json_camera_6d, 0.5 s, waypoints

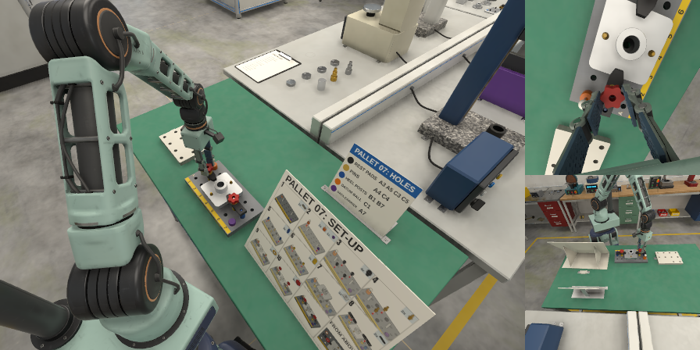R -191 -32 936, 2 64 77, -30 74 -61, 35. Base. Camera 1655, -2 -64 -77
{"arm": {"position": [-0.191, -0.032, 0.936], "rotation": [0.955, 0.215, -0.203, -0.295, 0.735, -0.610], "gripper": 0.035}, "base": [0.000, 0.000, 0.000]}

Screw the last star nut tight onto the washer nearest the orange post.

{"arm": {"position": [-0.191, -0.031, 0.936], "rotation": [0.206, 0.747, -0.632, -0.978, 0.173, -0.115], "gripper": 0.001}, "base": [0.000, 0.000, 0.000]}
